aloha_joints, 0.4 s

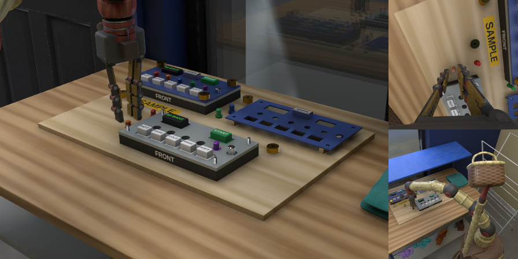R joints -46 37 21 59 0 63 135, 548 529 56, 0 0 -100, 100 1 0, 24. Torso joints 51. Base. Camera -6 -603 589, 49 76 -42, 83 -55 -3
[-0.796, 0.645, 0.360, 1.027, -0.002, 1.104, 2.359, 0.18, 0.051, 0.000, 0.000, 0.000]

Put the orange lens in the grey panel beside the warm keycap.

[-0.795, 0.657, 0.372, 1.030, -0.002, 1.077, 2.359, 0.18, 0.051, 0.000, 0.000, 0.000]
